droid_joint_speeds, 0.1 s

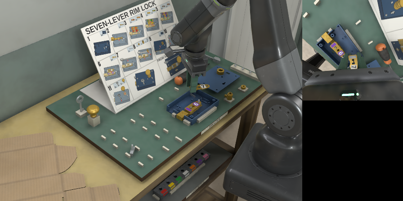R joints 12 34 109 -1 37 -59, 414 -145 905, 0 -1 -100, 74 -68 0, 27. Torso joints 480. Base. Camera -36 885 1694, 40 -68 -61, -85 -52 2

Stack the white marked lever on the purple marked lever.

[-0.51, -0.09, 0.34, 0.02, -0.22, -0.87, 1.00, 0.000, 0.000, 0.000, 0.00]
